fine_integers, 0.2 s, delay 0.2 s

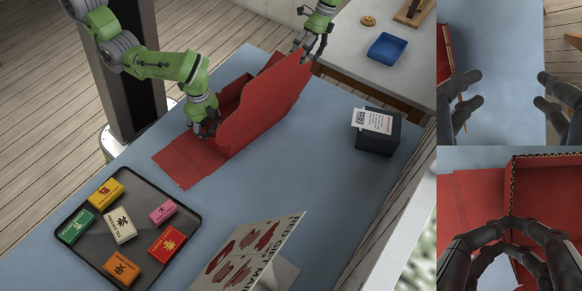R 508 -120 82, 1 14 -99, 4 99 14, 0, tips 18 -3 146, 18 6 146, -18 -1 143, -18 -11 148. L 508 331 90, 2 -36 -93, 1 93 -36, 66, tips 18 41 147, 18 -41 147, -18 -41 146, -18 41 147. Base. Camera 1061 -603 976, -43 42 -80, 69 73 1
50834,-11977,8247,681,31236,2236,0,1837,-315,14611,1842,605,14644,-1843,-114,14323,-1842,-1143,14764,50793,33078,8985,132,30681,-5765,6630,1808,4133,14669,1842,-4098,14702,-1842,-4127,14622,-1843,4094,14685,0,0,0

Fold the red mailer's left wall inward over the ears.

50785,-11981,7594,651,31330,2240,0,1843,193,14356,1842,-368,14212,-1842,-463,14245,-1842,76,14283,50841,32700,7248,48,30825,-5959,6643,1805,4141,14666,1842,-4108,14695,-1842,-4073,14642,-1842,4128,14698,0,-12,-3
